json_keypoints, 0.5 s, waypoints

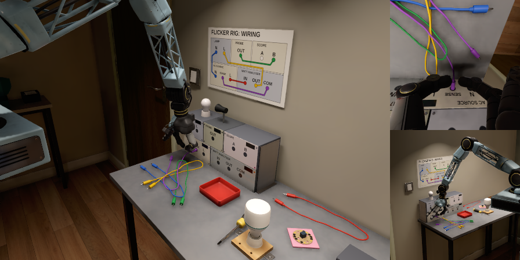R 797 57 72, 17 4 -98, 18 98 7, 12, tips 0 -19 157, 30 122 160, 0 17 160, -30 124 157. Base. Camera -19 -688 620, 71 59 -38, 64 -77 -1
{"arm": {"points": [777.3, 51.8, 190.0, 794.6, 41.3, 70.6, 800.4, 72.9, 73.0], "thumb": [0.0, -18.8, 157.5], "index": [30.3, 121.9, 159.5], "middle": [0.0, 16.7, 159.9], "ring": [-30.3, 124.0, 157.2]}, "base": [0.0, 0.0, 0.000]}

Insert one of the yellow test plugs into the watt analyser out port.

{"arm": {"points": [718.7, 60.6, 198.5, 725.7, 44.7, 78.4, 750.9, 70.4, 82.0], "thumb": [0.0, -21.3, 157.8], "index": [30.3, 124.6, 156.8], "middle": [0.0, 19.2, 160.1], "ring": [-30.3, 124.6, 156.6]}, "base": [0.1, 0.0, 0.000]}
